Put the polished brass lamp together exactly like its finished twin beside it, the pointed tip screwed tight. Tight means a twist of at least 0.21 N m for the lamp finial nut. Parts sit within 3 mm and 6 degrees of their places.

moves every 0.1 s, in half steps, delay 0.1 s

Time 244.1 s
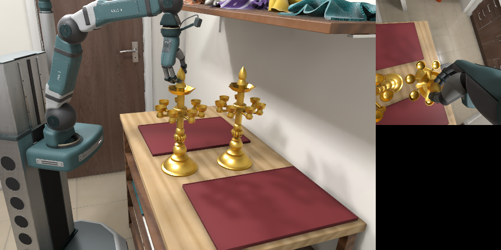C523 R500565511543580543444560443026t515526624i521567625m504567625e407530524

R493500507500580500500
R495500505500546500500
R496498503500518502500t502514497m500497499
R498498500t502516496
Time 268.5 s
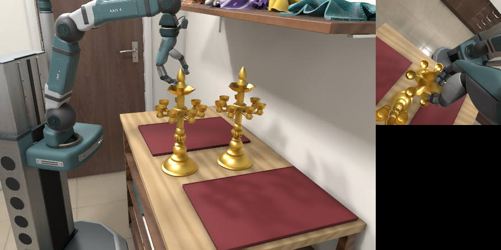C523 R500566512558580517423560477036t515521624i521572625m504572624e405530525

R506500491500400500500
R511500492500388500500i500501500m500501500
R513500491500384500500m500501500
R513500495500384500500m500500501
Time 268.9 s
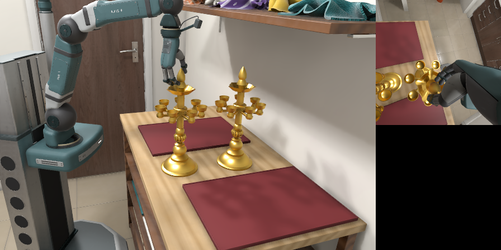C523 R500566511531580551458560432038t515520624i521573625m504574625e408530524

R514500499500384500500
R513500502500384498500
R513500504500382498500
R512500508500382500500
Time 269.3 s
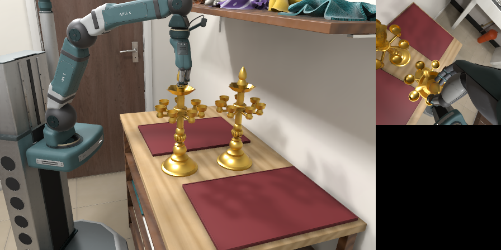C523 R501565511482580557524560424039t515520624i521573625m504574625e416533521

R510500510500384500500
R506500511500384500500
R502500512500384500500
R503500514500384500500
